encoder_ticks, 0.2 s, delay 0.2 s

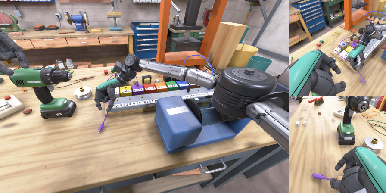R joints 95 9 -93 61 131 -61 -21, 490 138 65, -48 16 -86, 32 95 0, 10, tips 15 29 124, 15 65 125, 7 44 74, -10 40 66, -21 39 59. L joints 54 75 -7 106 109 -89 22, 428 297 282, -15 -45 -88, -95 31 0, 10, tips 15 -29 125, 16 -65 125, 6 -43 74, -10 -40 66, -22 -39 60. Torso joints 246. Base. Head -4 33. Camera 144 -6 408, 77 -5 -64, -6 -100 1
3126,2148,989,2741,3538,1351,1805,10,15,29,124,15,65,125,7,44,74,-10,40,66,-21,39,59,2659,2901,1963,3258,3288,1035,2303,10,15,-29,125,16,-65,125,6,-43,74,-10,-40,66,-22,-39,60,246,0,0,2048,2006,2418

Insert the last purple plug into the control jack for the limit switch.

3087,2191,977,2868,3500,1441,1838,10,15,29,124,15,65,125,6,44,74,-10,40,66,-21,39,59,2659,2901,1963,3258,3288,1034,2302,10,16,-29,125,16,-64,125,6,-43,74,-10,-40,66,-21,-39,60,246,0,0,2048,2005,2418
